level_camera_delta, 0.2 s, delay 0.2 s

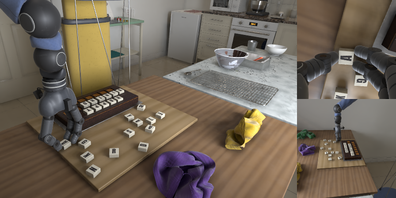R -243 440 550, 1 100 -1, 48 0 88, 25, tips 0 -25 177, 15 23 178, -15 22 178. Base. Camera 475, 2 46 89, 100 -4 0

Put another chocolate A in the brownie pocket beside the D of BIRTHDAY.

R501499500500500500484t500505498i500497499m500497499 B500500500
